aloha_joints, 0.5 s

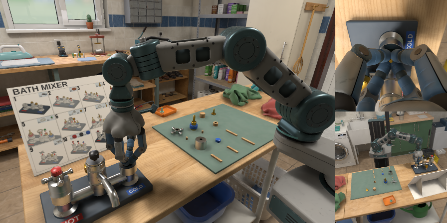R joints -12 -58 46 61 0 73 -78, 385 505 107, 0 0 -100, -85 52 0, 3, tips 0 -13 157, 12 0 157, 0 9 157, -10 0 157. Torso joints 571. Base. Camera -105 592 478, 84 -36 -41, -39 -92 2
[-0.218, -1.018, 0.803, 1.067, 0.000, 1.275, -1.354, 0.02, 0.000, -0.013, 0.157, 0.012, 0.000, 0.157, 0.000, 0.009, 0.157, -0.010, 0.000, 0.157, 0.571, 0.000, 0.000, 0.000]

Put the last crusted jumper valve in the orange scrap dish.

[-0.254, -0.974, 0.750, 1.025, 0.000, 1.370, -1.361, 0.00, 0.000, -0.005, 0.153, 0.002, 0.000, 0.151, 0.000, -0.003, 0.151, 0.002, 0.000, 0.151, 0.571, 0.000, 0.000, 0.000]
